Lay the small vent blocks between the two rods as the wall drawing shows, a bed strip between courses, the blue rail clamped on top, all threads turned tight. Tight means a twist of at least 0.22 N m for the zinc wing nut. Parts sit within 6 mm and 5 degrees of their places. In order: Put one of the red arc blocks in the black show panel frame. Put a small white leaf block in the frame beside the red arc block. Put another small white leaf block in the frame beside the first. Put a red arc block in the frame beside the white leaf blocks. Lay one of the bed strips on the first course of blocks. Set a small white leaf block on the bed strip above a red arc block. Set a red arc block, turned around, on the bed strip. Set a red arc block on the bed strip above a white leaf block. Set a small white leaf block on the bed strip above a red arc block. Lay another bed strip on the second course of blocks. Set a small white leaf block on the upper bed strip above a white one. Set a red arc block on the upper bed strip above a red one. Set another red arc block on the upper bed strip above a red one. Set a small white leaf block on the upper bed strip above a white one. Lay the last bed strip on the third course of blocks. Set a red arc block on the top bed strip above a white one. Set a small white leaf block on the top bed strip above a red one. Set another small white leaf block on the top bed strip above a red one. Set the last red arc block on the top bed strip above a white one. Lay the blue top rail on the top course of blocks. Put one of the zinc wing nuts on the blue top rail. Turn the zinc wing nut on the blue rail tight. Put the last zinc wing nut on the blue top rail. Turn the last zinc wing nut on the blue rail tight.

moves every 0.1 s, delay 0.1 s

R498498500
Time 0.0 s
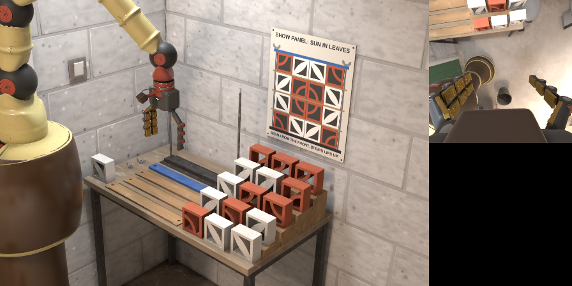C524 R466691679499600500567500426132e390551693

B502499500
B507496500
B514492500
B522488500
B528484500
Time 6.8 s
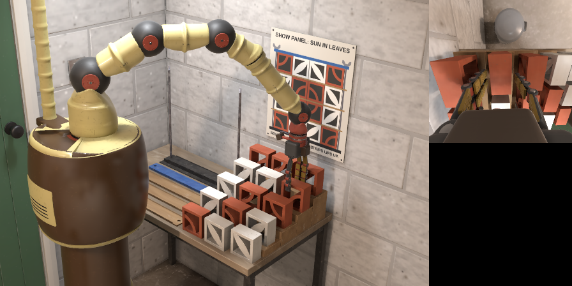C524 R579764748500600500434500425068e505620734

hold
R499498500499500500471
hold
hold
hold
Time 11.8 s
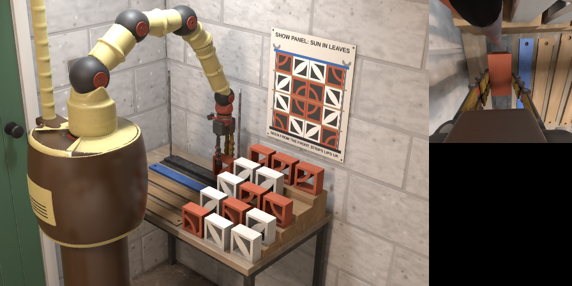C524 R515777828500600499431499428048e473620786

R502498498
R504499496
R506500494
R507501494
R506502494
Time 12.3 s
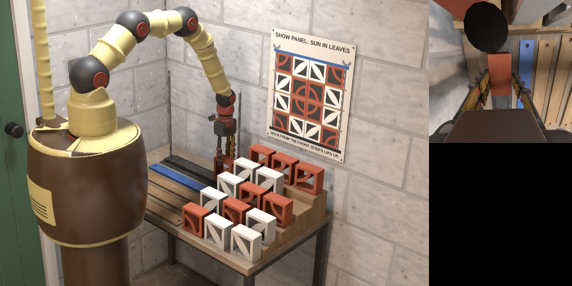C524 R517778827500600499431499428048e475621785

R503504496
R501504497
R500503498
R500501499
hold
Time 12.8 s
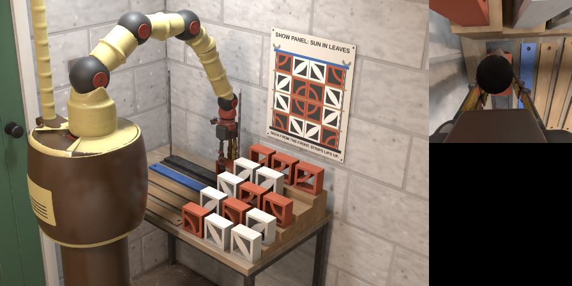C524 R519781826500600499431499428048e476624785

hold
R500497499
hold
hold
hold
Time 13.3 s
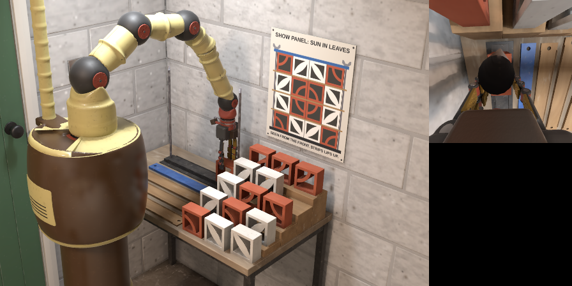C524 R519781826500600499431499428048e476624785

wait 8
R500498499500500500517
hold
hold
hold
R499499498
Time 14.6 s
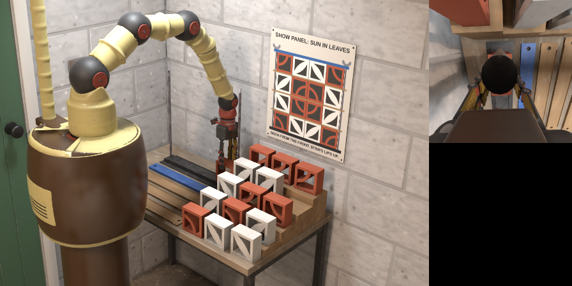C524 R519781826500600499431499428056e476624785

hold
R499498498
R500493498
R500486498
R498477498500498500500
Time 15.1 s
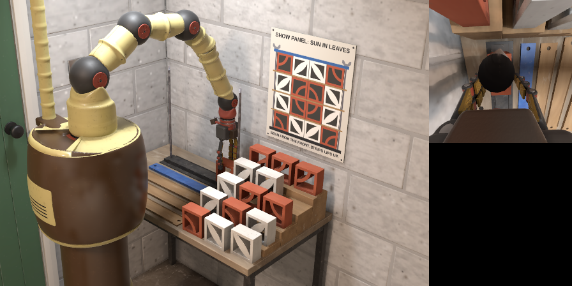C524 R519780826500600499431499428066e476622785

R495470497500496500503
R489466494500489500500
R482468488500481500500
R480473483500474501500
R483479479499470501500
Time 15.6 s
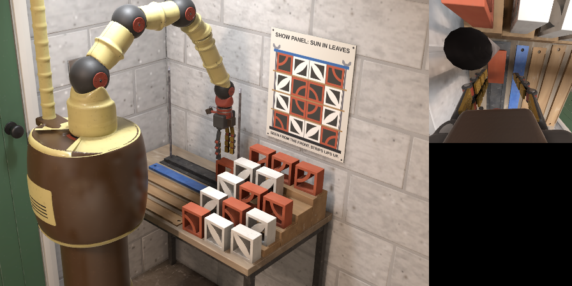C524 R513765822501600500447500415068e470606781

R489483477499468501500
R494486477499468501500
R499488478500468501500
R501488478500468500500
R504489479500468500500
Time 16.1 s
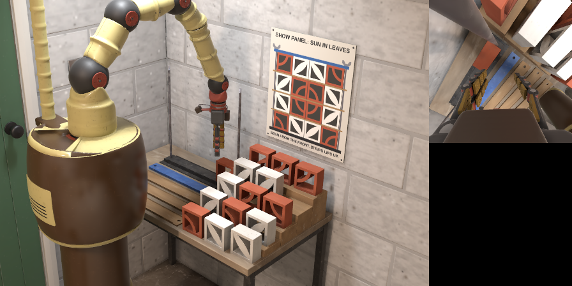C524 R509757812500600500503500400069e469597774

R507489480499468500500
R508490481499468500500
R510490482499468500500
R512490483500468500500
R513489484500468500500
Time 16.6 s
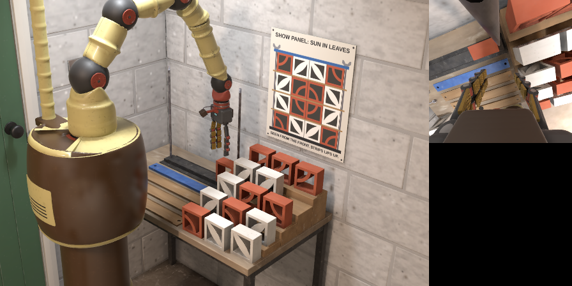C524 R513753802501600500558499419069e471592768

R514489486500469500500
R514490487499469500500
R515490488499468500500
R516490489500468500500
R517490490500468500500
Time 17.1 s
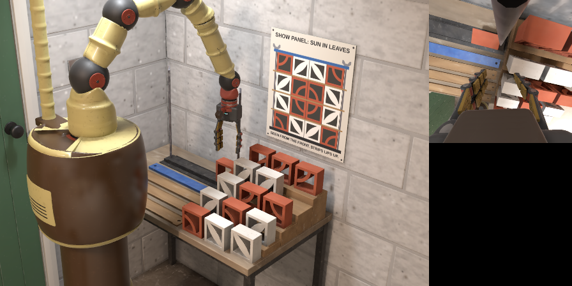C524 R521748795500600500594500465069e474590762

R517490490500468500500
R517491491500468500500
R516492491500468500500
R517493491500468499500
R518493491500468499500
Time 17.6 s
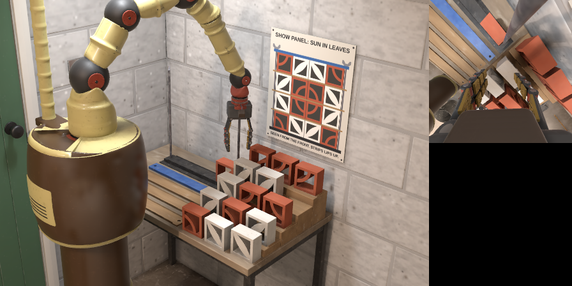C524 R530744791499600500597501523069e477590758

R516497492499470499500
R514501493499472500500
R512508494500476500500
R510513495500481500500
R506516497500489499500
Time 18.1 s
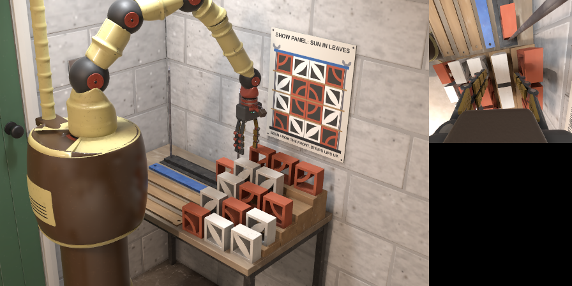C524 R538746787499600500574501567069e482594756

R502514498500495499500
R499509499
hold
hold
hold
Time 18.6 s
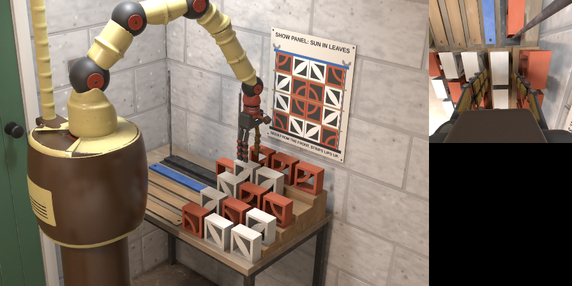C524 R540751786500600500569500573069e483597757

R498505499
R498513499
R498522499
R498524500501500500500
R498520500
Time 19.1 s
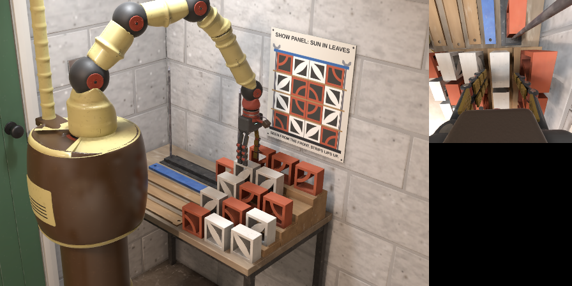C524 R539758786499600500569501573069e486604758

R499512499
R499505499
hold
hold
R499498500500500500469
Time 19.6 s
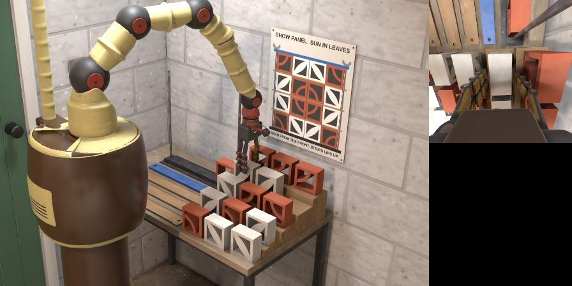C524 R539764786500600501569500573069e487606758

hold
hold
hold
hold
hold
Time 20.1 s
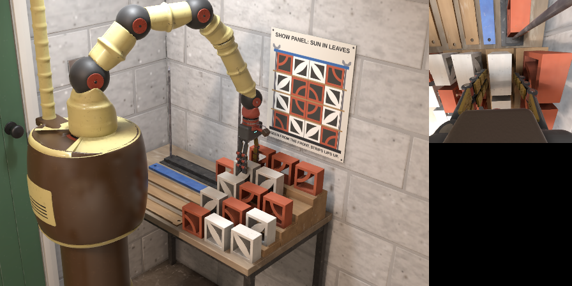C524 R539764786499600500569500573060e487606759

hold
hold
hold
hold
hold
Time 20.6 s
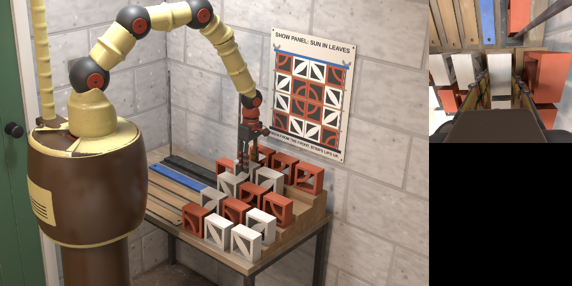C524 R539764786499600500569500573049e487606759

hold
R499497499
R499492499
R498485499
R494473501500499500500
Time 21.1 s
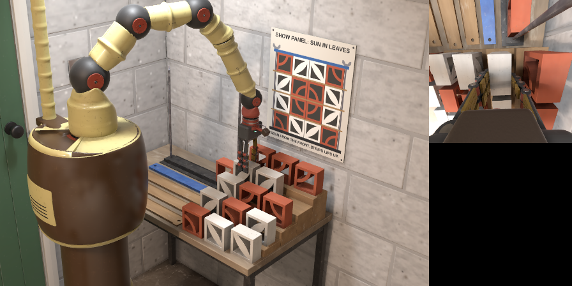C524 R539762786500600500569500573049e486605758

R485466502500497500500
R474462506500495499500
R464465511500494500500
R459471521500495501500
R458479528
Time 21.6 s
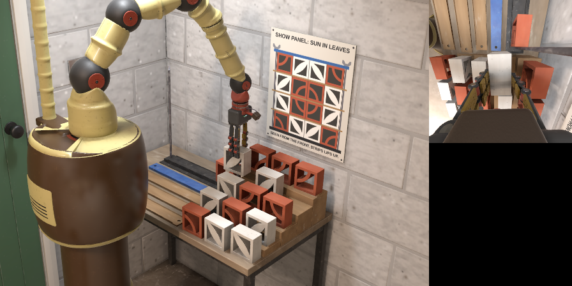C524 R525746791500600500563499578049e475589759

R459488533
R459494535500501500500
R461499538
R465501542501502501500
R470505544
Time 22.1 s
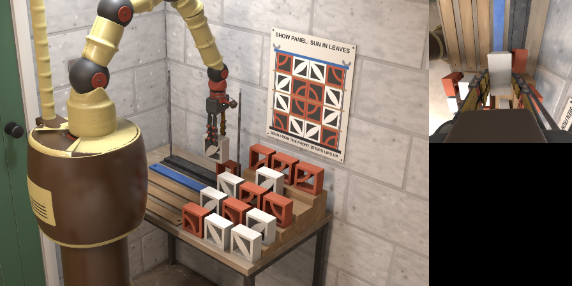C524 R505745811500600500564500577049e463587771

R475507546501501501500
R479510546501502500500
R483514545501502500500
R490520538501502500500
R498526531501502500500
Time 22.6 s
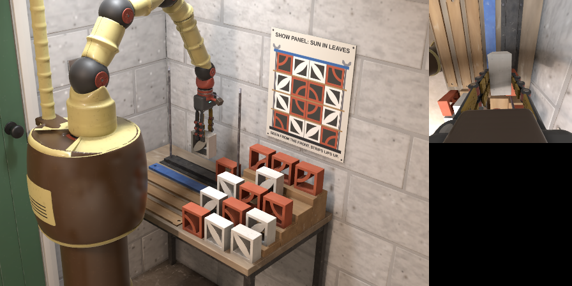C524 R495753834500600499566500575049e458597786

R508533522501502500500
R514537515501502500500
R515535508501502500500
R513529502501502500500
R508520499
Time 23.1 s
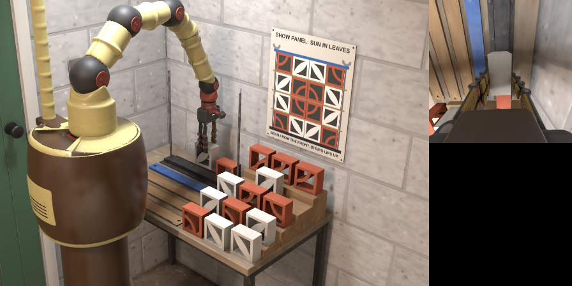C524 R500772842500600499569501573049e463616794

R503513498
R501505499
hold
hold
hold
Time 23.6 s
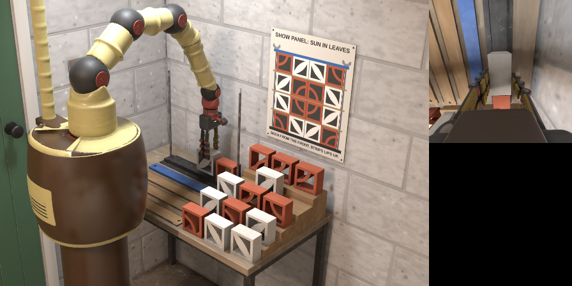C524 R501777842500600499569500572049e464620794

hold
hold
R500496498
R500496497501500500500
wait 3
R503499498
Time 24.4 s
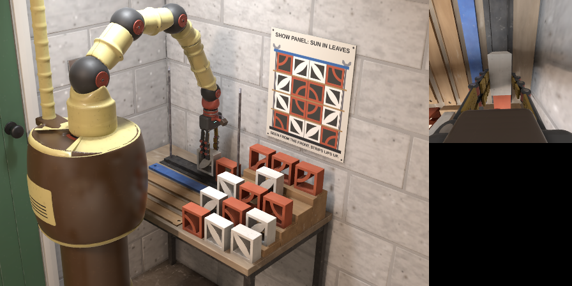C524 R501776841500600500569500572049e464620794

R504501496
R505503494
R505502494
R503502496
R501502498
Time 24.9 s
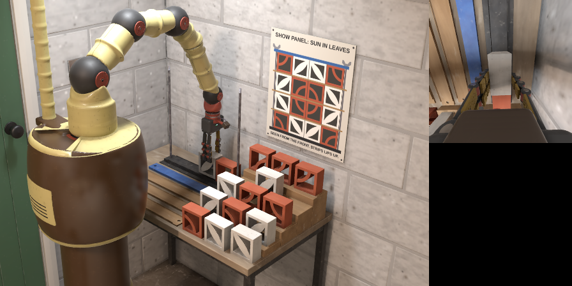C524 R504780840500600500569500572049e466622793

R500502499
R500501499
R500499499
hold
R500499499500500500500
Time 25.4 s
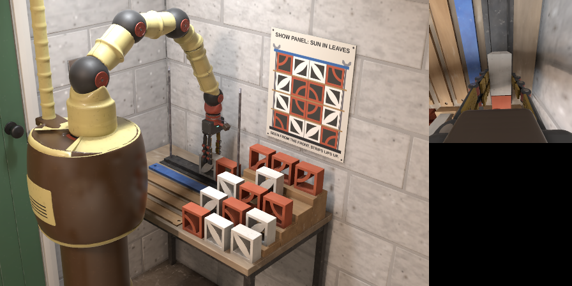C524 R504781840500600500569500572049e467624794

hold
hold
R500496499
hold
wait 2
R499496498
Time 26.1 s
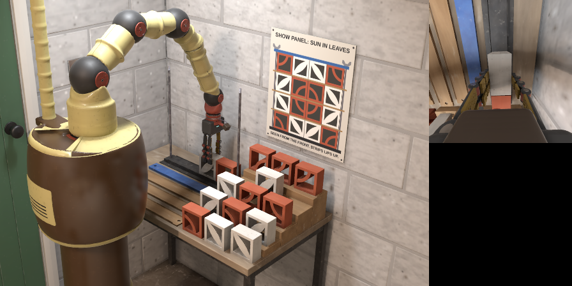C524 R504781840499600500569500572049e467624794

hold
hold
hold
R500496499500500500517
R500498499
hold
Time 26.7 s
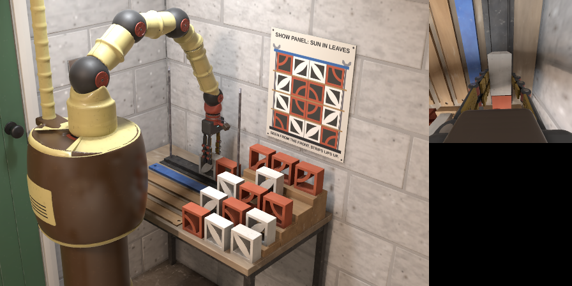C524 R504781840500600500569500572049e466624794

hold
hold
hold
hold
R500494498
